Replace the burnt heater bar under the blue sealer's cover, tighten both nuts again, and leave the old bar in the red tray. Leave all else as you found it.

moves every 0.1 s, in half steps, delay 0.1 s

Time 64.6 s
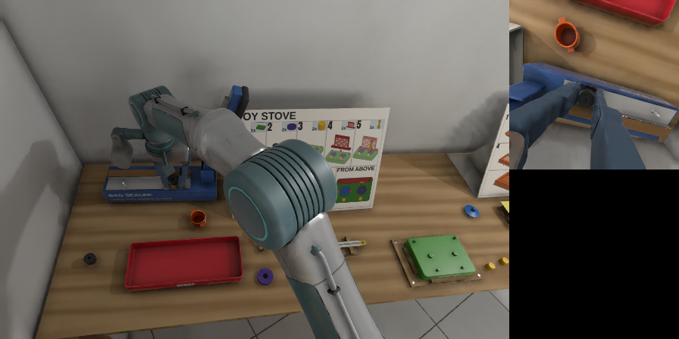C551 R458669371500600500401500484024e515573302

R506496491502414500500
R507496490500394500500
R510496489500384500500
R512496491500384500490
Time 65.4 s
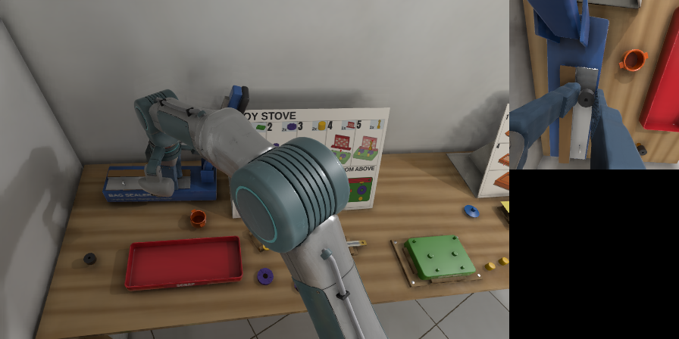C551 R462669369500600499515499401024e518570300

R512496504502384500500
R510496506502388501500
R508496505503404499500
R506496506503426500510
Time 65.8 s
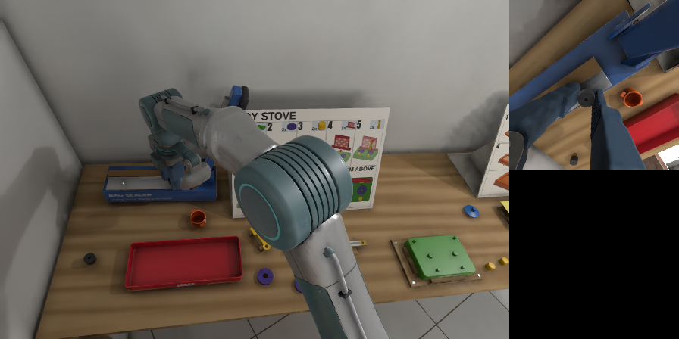C551 R464669370500600499581499442024e518570300

R504496502503458500507
hold
hold
R501498497500504500500
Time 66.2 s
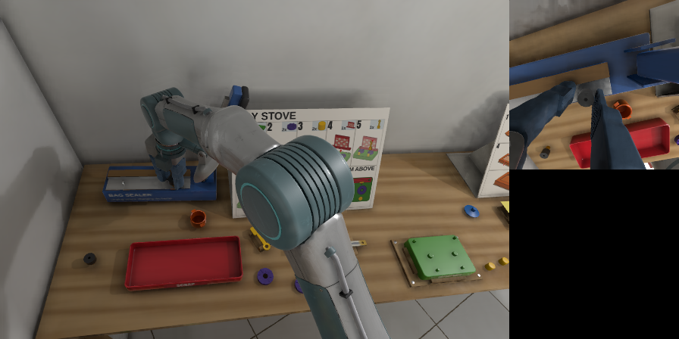C551 R464668370500600500591500458031e519569300

R502496495500526500500
R500494491500556500500
R496494489500586500500
R492496489500606500500
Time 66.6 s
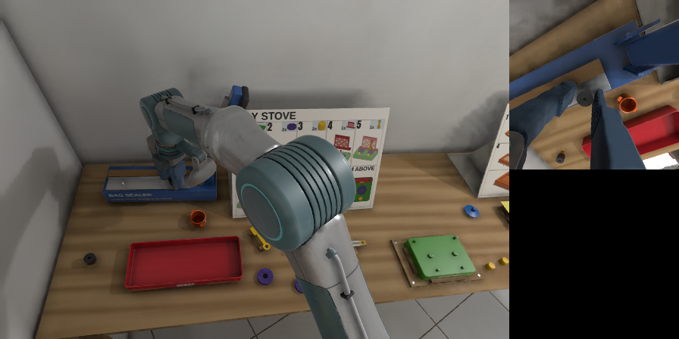C551 R464668369500600500569500428031e519569299

R490498490500614500500
R488498493499616502500
R486498497499618502500
R486498500500618500500
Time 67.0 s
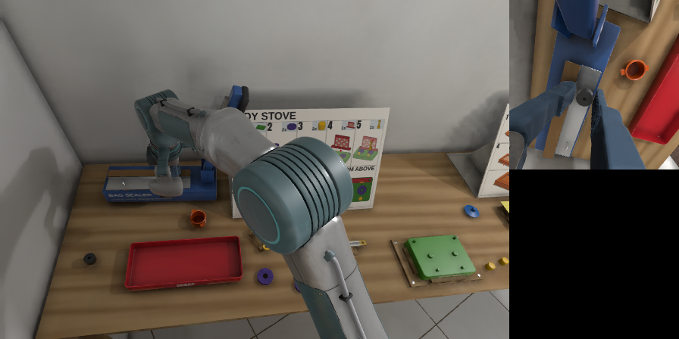C551 R461668368500600500492500400031e518569299

R486498503498616500500
R487498506498616501500
R491498509500616500500
R495500510500614500500
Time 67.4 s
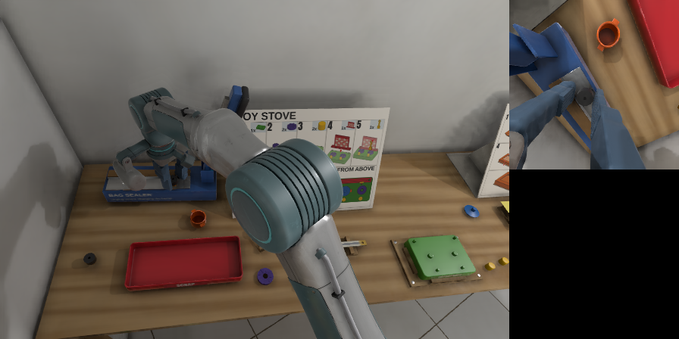C551 R458668370500600500420500440031e516572300

R498500509500596500500
R501500507500574500485
R503498505501542502500
hold
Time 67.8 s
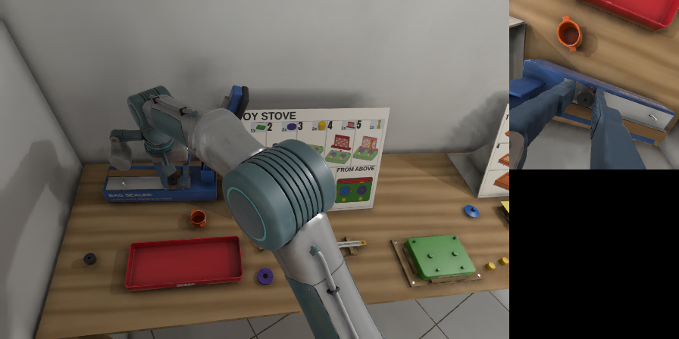C551 R458669371500600500400500490031e515573302

R502496498500502500500
hold
hold
hold
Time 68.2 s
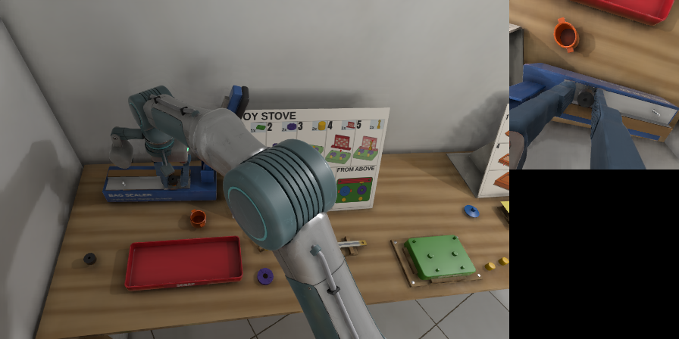C551 R458669371500600500400500492025e515573302

hold
R500496498500494500500
R502496496502472500500
R503496494502444500500
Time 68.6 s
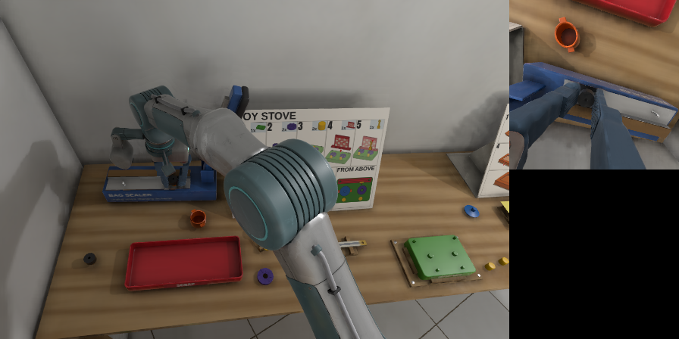C551 R458669371500600500401500483024e515573301

R506496491500416500500
R507496490500396500500
R509496491500386500500
R512496491501382498500
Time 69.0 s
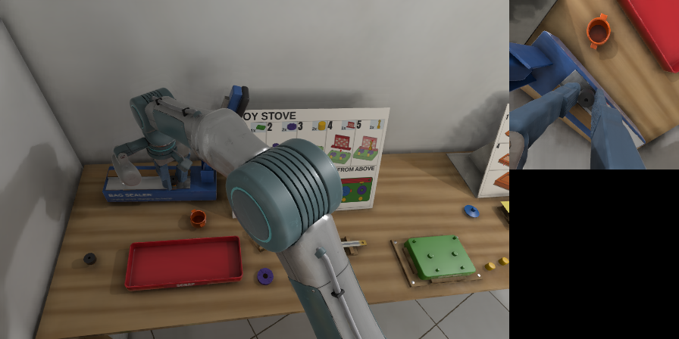C551 R459669369500600500436499423024e516571300

R513496494502382499500
R514496497502384499500
R513496501502384499500
R512496501502384500500
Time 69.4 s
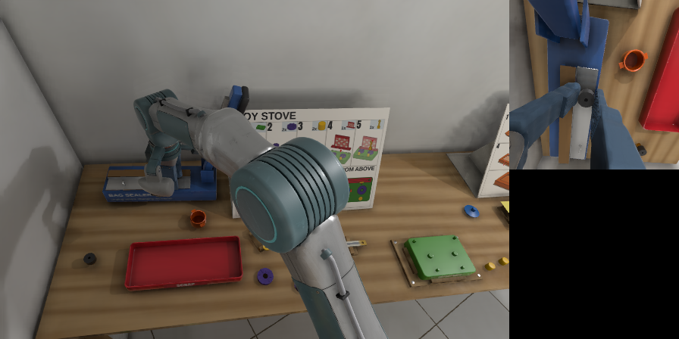C551 R462669369500600499515499401024e518570300

R512496504502384500500
R510496506502386501500
R508496505502402501500
R506496506501426501500
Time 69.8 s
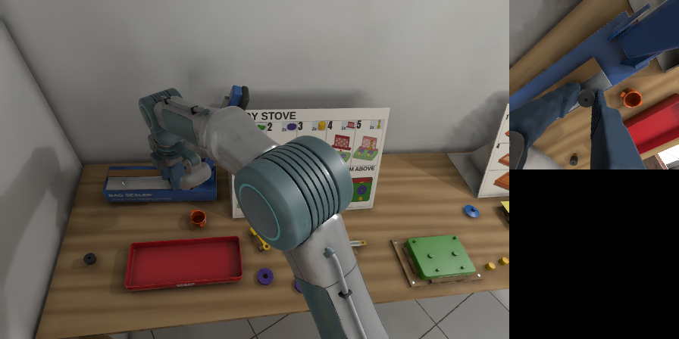C551 R464668370500600499581499442024e519570300

R504496502503458500500
hold
hold
hold
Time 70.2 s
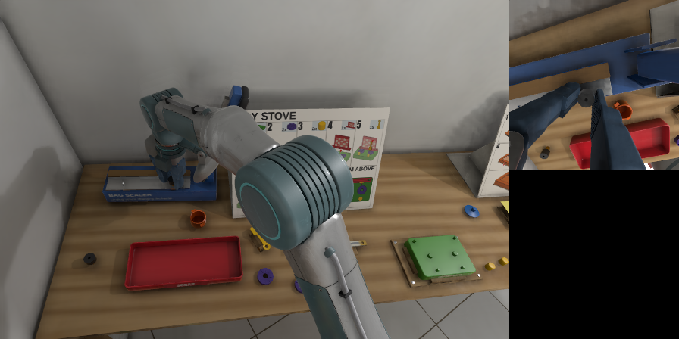C551 R464668370501600500591499458024e519569300

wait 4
R502494499500500500510
R502494499500500500507
hold
R501498497
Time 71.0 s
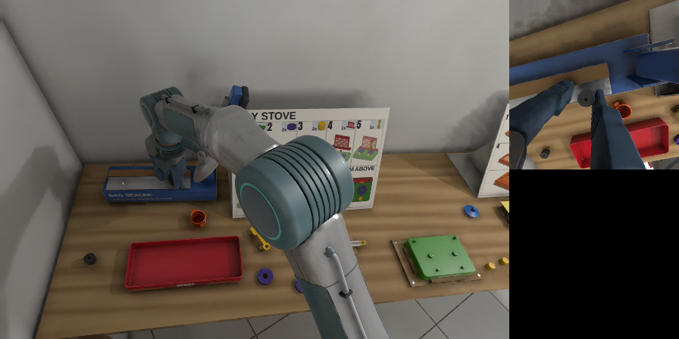C551 R464668371501600500591499458031e519569300

R502498495501514502500
R503496492501540502500
R499494489500572500500
R494494487498598501500
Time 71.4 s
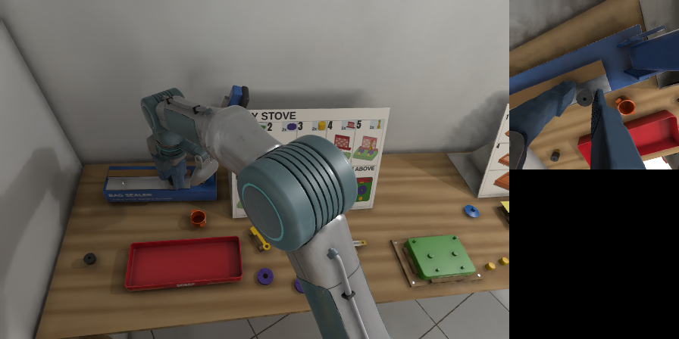C551 R464668369500600500576500435031e519568299

R488496489498612501500
R488498493498616499500
R487498496498616499500
R486498499500616500500
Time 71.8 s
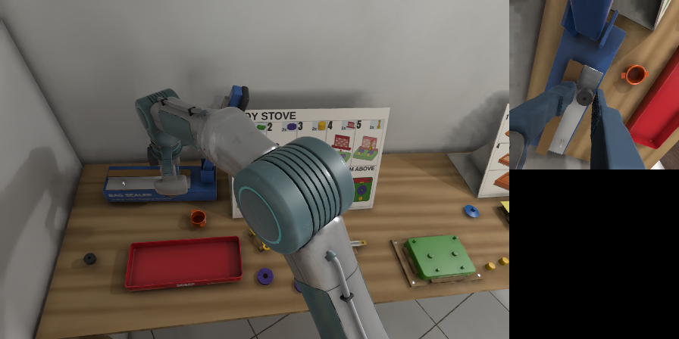C551 R462668368500600500503500400031e518569299

R488496502500616502500
R489498504498616500500
R490500508498616501500
R490502510500616500500
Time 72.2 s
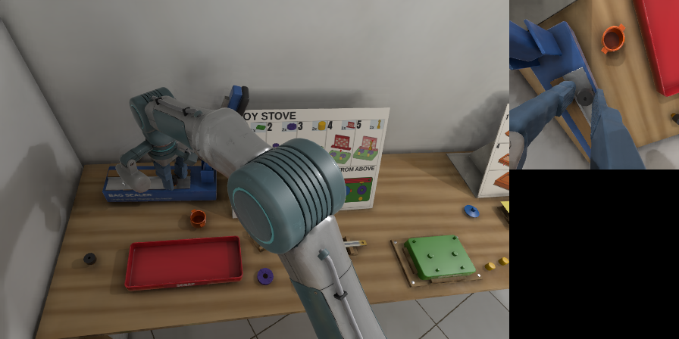C551 R459668369500600499427500432031e516571300

R495500509500606500500
R499498509500588500500
R504498506500558500485
R504498503502526500500
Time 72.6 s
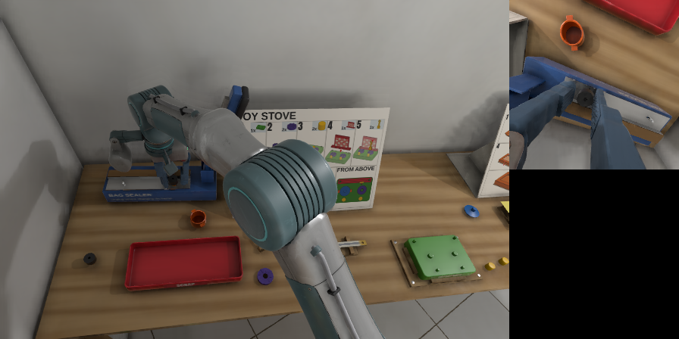C551 R458668371500600499401500488031e515573302

hold
hold
R502496498500500500500
R500496498500500500500
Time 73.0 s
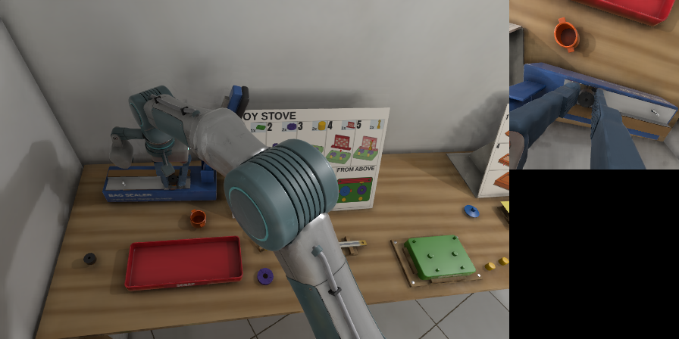C551 R458668371500600500400500491024e515573301

R502496498500484500500
R503496494500458500490
R505496493500430500500
R508496490500404500500
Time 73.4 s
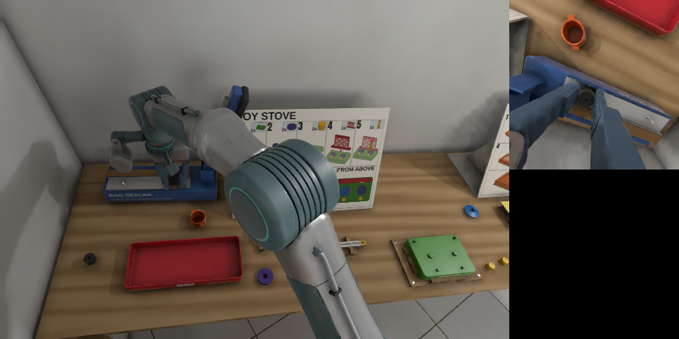C551 R459668371500600500407500464024e516572301

R510496491502388501500
R513496491502384501500
R513496493501384499500
R514496496502384499500
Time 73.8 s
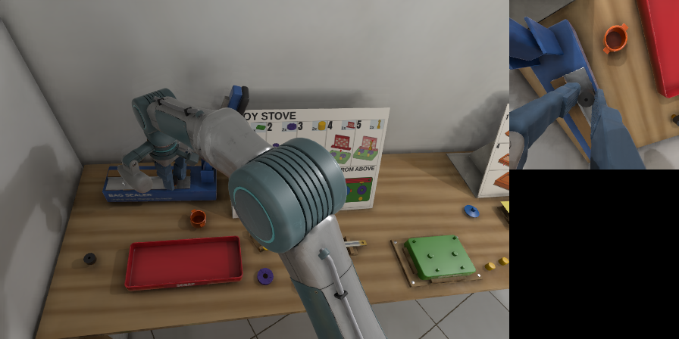C551 R460668369499600500463499407024e517570300

R514496499502384499500
R514496500502384500500
R514496503502384498500
R513496506502382499500
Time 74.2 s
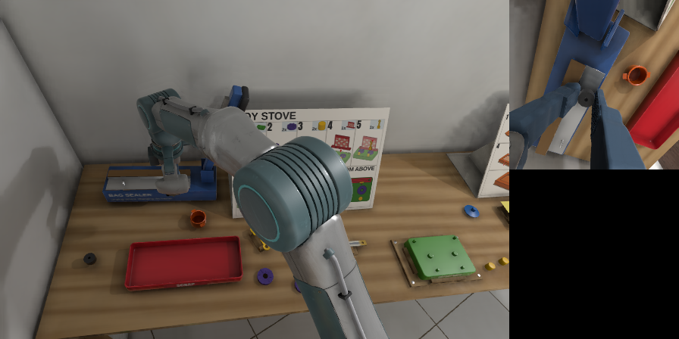C551 R463668369500600499545499411024e518569300

R511496505503394499500
R508496506503414500500
R505496503503442500510
R503496501503472501507
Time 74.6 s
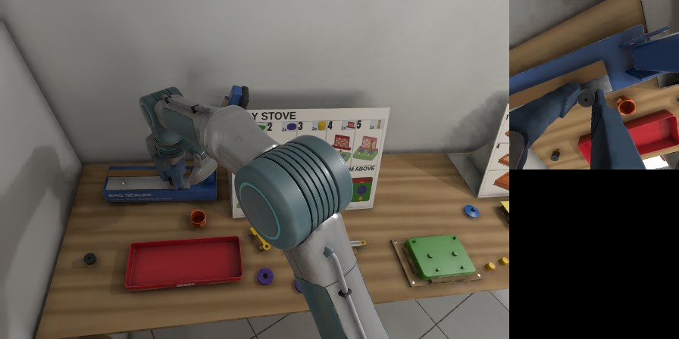C551 R464668370501600499589499455026e519570300

hold
hold
R501498497500516500500
R503496492500542500500
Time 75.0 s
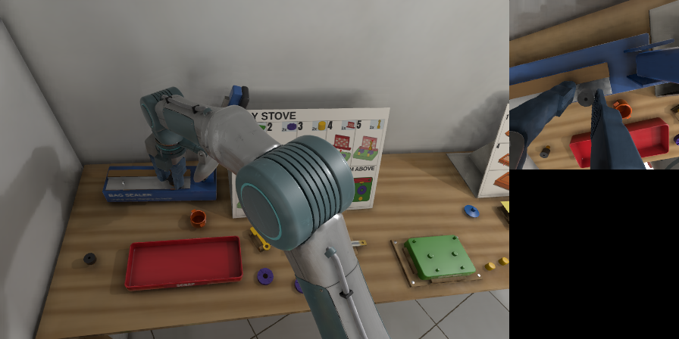C551 R464668370500600500589499455031e519569300

R501494488500572500500
R494494487500596500500
R488496489500610500500
R486498492499616502500
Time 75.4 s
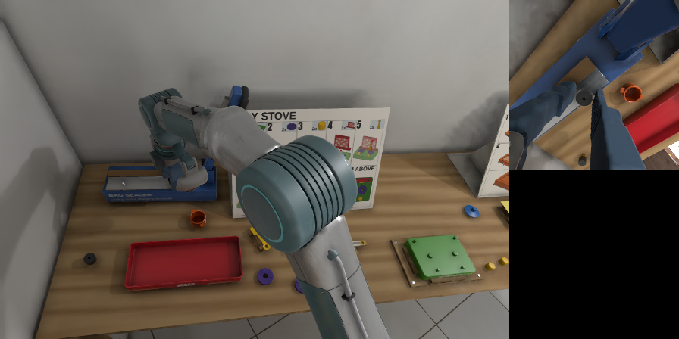C551 R463668368500600500544500410031e518569299

R487498496499618502500
R488496499500618500500
R486496502500616500500
R487498505498616500500
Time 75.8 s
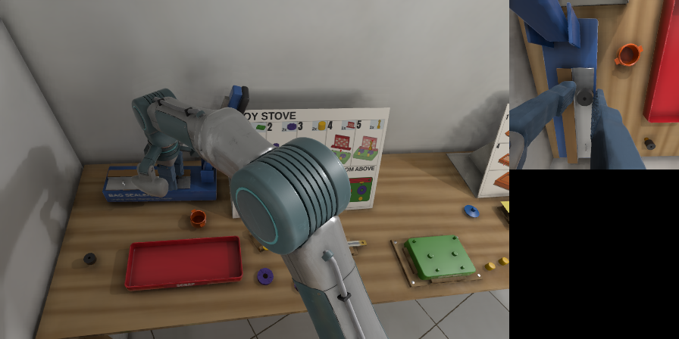C551 R460667368500600500462500408031e517570299

R490500506498616501500
R492502510500616500500
R496500510500606500500
R499500509500588500500
